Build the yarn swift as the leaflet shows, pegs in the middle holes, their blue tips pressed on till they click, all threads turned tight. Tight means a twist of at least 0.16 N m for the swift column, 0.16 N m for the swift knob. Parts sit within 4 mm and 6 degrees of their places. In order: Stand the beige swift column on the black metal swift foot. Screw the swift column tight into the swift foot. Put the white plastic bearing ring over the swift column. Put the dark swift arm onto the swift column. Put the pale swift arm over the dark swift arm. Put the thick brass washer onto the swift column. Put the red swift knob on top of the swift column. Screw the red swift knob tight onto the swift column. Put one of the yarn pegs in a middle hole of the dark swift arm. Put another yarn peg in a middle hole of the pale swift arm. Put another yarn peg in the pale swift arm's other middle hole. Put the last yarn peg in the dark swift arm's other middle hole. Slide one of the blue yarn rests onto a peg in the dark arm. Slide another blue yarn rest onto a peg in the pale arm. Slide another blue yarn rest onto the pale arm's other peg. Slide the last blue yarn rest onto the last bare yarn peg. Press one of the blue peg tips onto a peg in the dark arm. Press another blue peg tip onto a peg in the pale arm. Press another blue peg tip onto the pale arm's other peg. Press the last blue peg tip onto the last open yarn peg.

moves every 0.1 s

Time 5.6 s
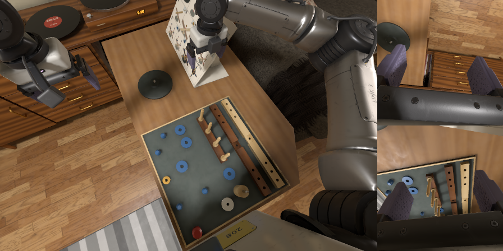C569 R515603347500600500590500544094e592569322 L433579299500600500410500456094e386547233 E474569

hold
R500499500 L500499500
R500496500e500496500 L500496500e500496500
R500491500e500491500 L500491500e500491500
R500486500e500486500 L500486500e500486500
R500483500e500483500 L500483500e500483500
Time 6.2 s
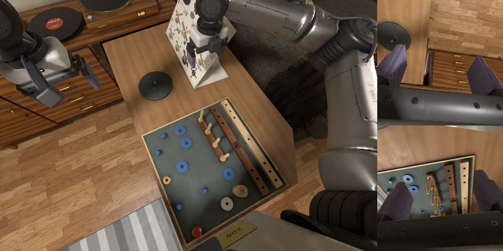C569 R515599349500600500590500544094e592565325 L433575301500600500410500456094e386543235 E474569

R500480500e500480500 L500479500e500480500
R500476500e500478500 L500476500e500478500
R500473500e499476500 L500474500e501476500
R500478500e500479500 L500478501e501479500
R500483500e500483500 L500483500e500483500
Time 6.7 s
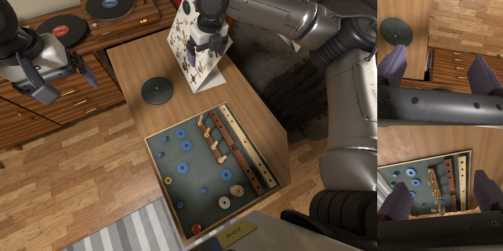C569 R513598350500600500590500544094e590564326 L431574302500600500410500456094e385542236 E474569

R500483500e500483500 L500483500e500483500
R500483500e500483500 L500483500e500483500
R500483501e500483500 L500483500e500483500
R500483500e500483500 L500483500e500483500
R500483500e500483500 L500483500e500483500
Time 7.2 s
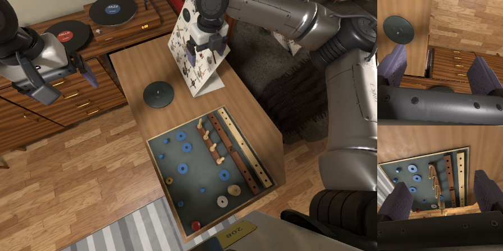C569 R512598350500600500589500545094e589564326 L431574300500600500411500455094e385543233 E474569

R500483500e500483500 L500483500e500483500
R500484500e500483500 L500483500e500483500
R500483500e500483500 L500483500e500483500
R500483500e500483500 L500484500e500483500
R500482500e500483500 L500482500e500483500
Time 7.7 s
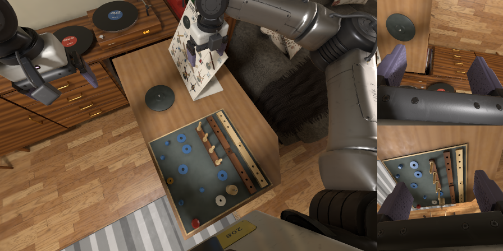C568 R516599352500600500590500543094e592565327 L433575304500600500410500457094e386543239 E474569

R500483500e500483500 L500483500e500483500
R500483500e500483500 L500483500e500483500
R500484500e500483500 L500484500e500483500
R500483500e500483500 L500483500e500483500
R500484500e500484500 L500483500e500483500
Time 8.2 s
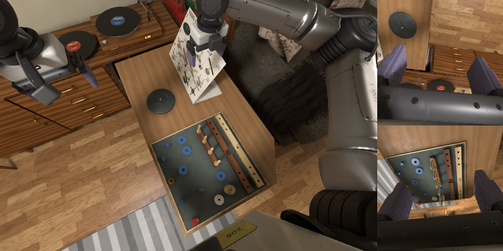C569 R513599354500600500589500545094e590565330 L432575304500600500411500455094e386543238 E474569

R500483500e500483500 L500483500e500483500
R500483500e500483500 L500483500e500483500
R500482500e500483500 L500483500e500483500
R500483500e500483500 L500483500e500483500
R500484500e500483500 L500484500e500483500
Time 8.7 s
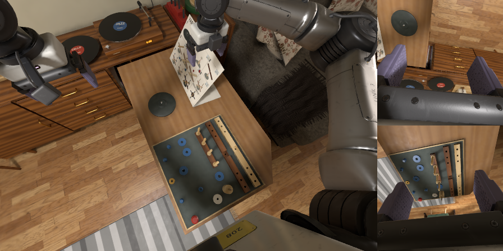C569 R513598351500600500590500544094e590564326 L431574302500600500410500456094e384542237 E474569

R500483500e500483500 L500483500e500483500
R500483500e500483500 L500483500e500483500
R500484500e500483500 L500483500e500483500
R500484500e500483500 L500484500e500484500
R500484500e500484500 L500484500e500484500
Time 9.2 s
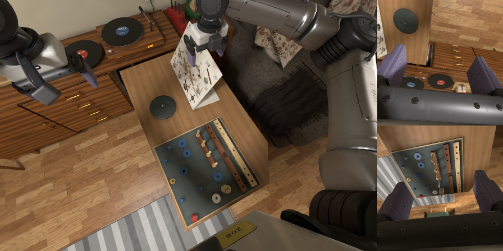C569 R514597349500600500590500544094e591563324 L432573300500600500410500457094e385542235 E474569

R500483500e500484500 L500484500e500484500
R500484500e500484500 L500484500e500484500
R500487500e500486500 L500487500e499486500
R500492500e500488500 L501491500e499488500
R500496500 Le499493500
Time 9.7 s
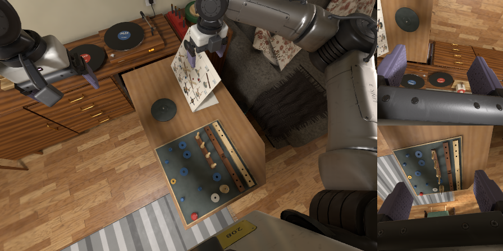C569 R514598347500600500590500545094e592563322 L433574298500600500410500456094e387541232 E474569

hold
hold
L499499500
hold
hold
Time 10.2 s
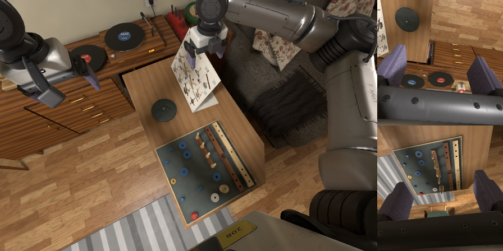C569 R514601351500600500590500544094e591565326 L432577302500600500410500456094e385544236 E474569

B500500497
B500499490
B500498480
B500498470
B500497461
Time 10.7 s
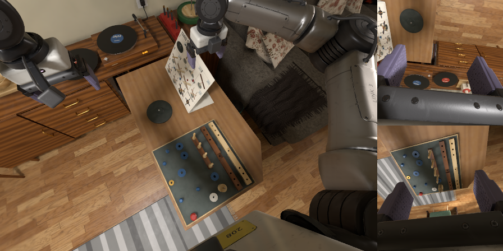C568 R515602352500600500590500543094e592567326 L433578304500600500410500457094e385545239 E474569

B500496453
B501495446
B501495439
B501494433
B501494428
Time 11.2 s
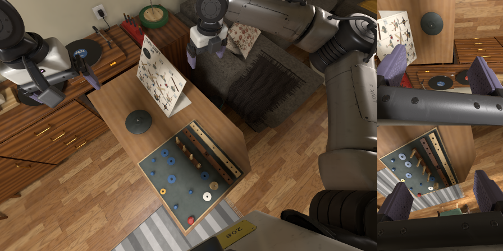C569 R518602351500600500591500541094e595566324 L435578304500600500409500459094e386545240 E474569

B501494424
B502493421
B503493419
B504493419
B504494420
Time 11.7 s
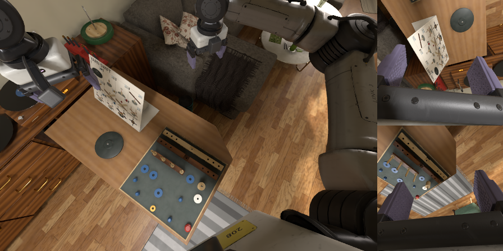C569 R519599351500600500591500541094e595564323 L435575306500600500409500459094e386542242 E474569

B503494421
B503495424
B504496428
B504496434
B504496440
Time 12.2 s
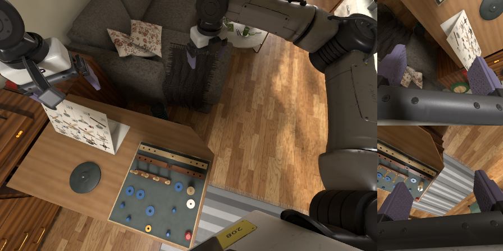C568 R518601353500600500591500542094e595566326 L435577306500600500409500458094e387544241 E474569

B504497447
B503497454
B502498462
B502499471
B501499481
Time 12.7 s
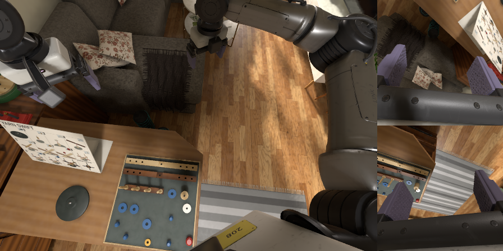C569 R517602351500600500590500544094e594567326 L435578302500600500410500456094e388545236 E474569

B501500490
hold
hold
hold
hold
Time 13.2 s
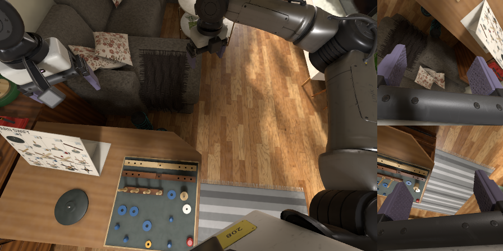C569 R515602351500600500589500545094e593567327 L434578301500600500411500455094e388545234 E474569

hold
E502500
E515500
E539499
E570499
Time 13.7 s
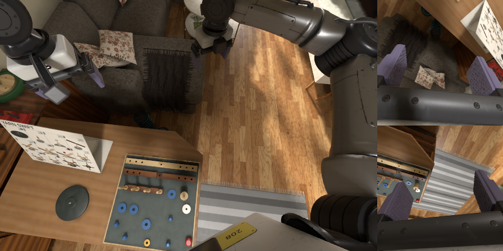C569 R519602350500600500591500542094e595567324 L436578303500600500409500458094e388545238 E477569

E600499
E626499
E646498
E658498
E662498
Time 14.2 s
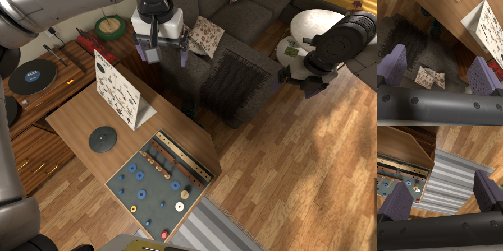C568 R582599319500600500598500482094e629564253 L488575329500600500402500518094e411542304 E516568

E658498
E645498
E625498
E598499
E566499
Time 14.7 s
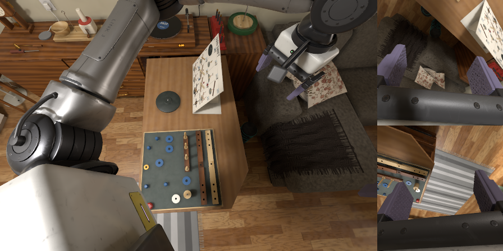C568 R617601238500600500556500417094e603566158 L557577312500600500444500583094e486545349 E559568

hold
hold
hold
hold
hold
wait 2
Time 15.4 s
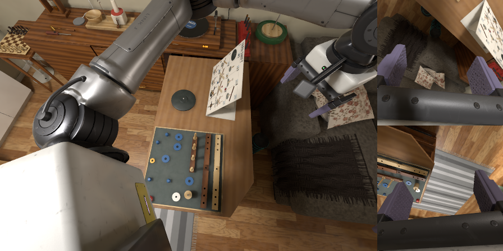C568 R615604222500600500542500409094e588569145 L568580305500600500458500591094e504547353 E566568

L496505497500499500500
L492512494499498501500
L485522489499497502500
L479530485499496503500
L473538481498494504500
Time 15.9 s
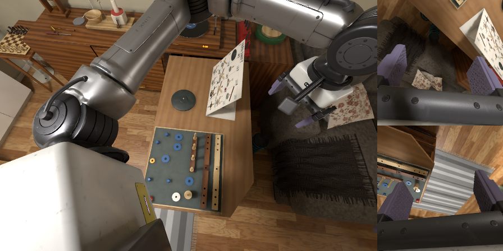C568 R615604222500600500542500409094e588569145 L562589300497600499454500589094e503551355 E566568

L470544478498493504460
L468546476498493504500e499520504
L468546476497493504500e500520502
L468545477497493504500
L469545477497494504500
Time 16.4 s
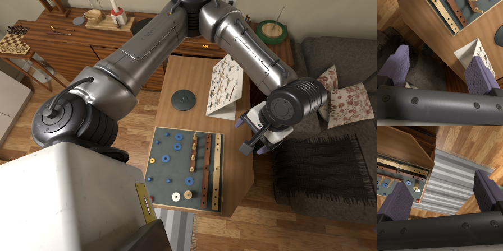C568 R615604222500600500542500409094e588569145 L545613288491599494443500582082e502563357 E566568

L469545476497494504500
L469545476497493504500
L468545476497493504500
L468545476496493504500
L468546476496493503500
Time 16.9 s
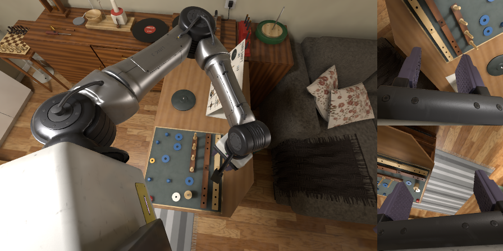C568 R615603222500600500542500409094e588569145 L528638274485598487433500574054e504580355 E566568

L469546477497493503500
L469545477497493503500e499536490
L469545476496493503500
L469545476496494503500
L469544477496494503500
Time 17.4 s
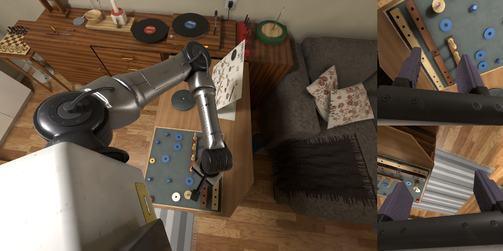C568 R615604222500600500542500409094e588569145 L511663261481596478424500565054e502602349 E566568

L472540479497494502500
L476534482498495502500
L483524487498496502500e492521492
L490515493e495511496
L496507497499499500500e497505498
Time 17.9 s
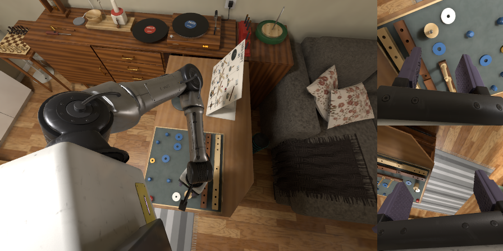C568 R615604222500600500542500409094e588569145 L500679253480594473419499558054e497617344 E566568

hold
hold
hold
L500505499502501499500
L500513496505503496500
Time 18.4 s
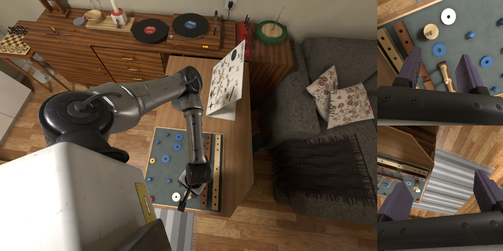C568 R615604222500600500542500409094e588569145 L500682252481595474419500559054e497618343 E566568

L500524491509506493500
L501533487512508491500
L501538486512509489500e514523464
L501536487512509489500e512521464
L501527491509507491500e507516472
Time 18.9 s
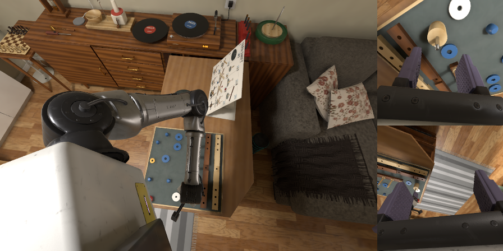C568 R615604222500600500542500409094e588569145 L500699245496600497429499571054e503629327 E566568

L501517494506504494500e503510482
L500508498503502497500
hold
hold
hold
L500507500
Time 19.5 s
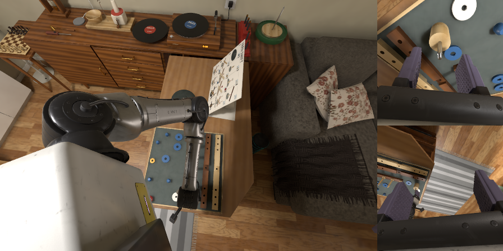C568 R615604222500600500542500409094e588569145 L500702244500600500431500572054e504632322 E566568

L500515500
L500521500
L500524500e495507495
L500525500e496507494
L500523500e495507494
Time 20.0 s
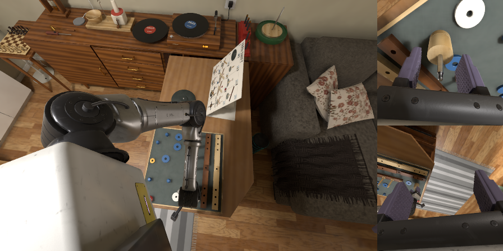C568 R615604222500600500542500409094e588569145 L501714244500600500431500572054e502636320 E566568

L500516500e496506496
L500509500e498503498
L500504500
hold
hold
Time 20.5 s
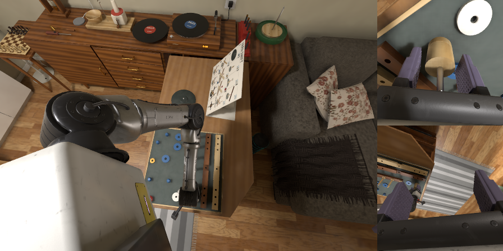C568 R615604222500600500542500409094e588569145 L500719244500600500431500572054e500637318 E566568

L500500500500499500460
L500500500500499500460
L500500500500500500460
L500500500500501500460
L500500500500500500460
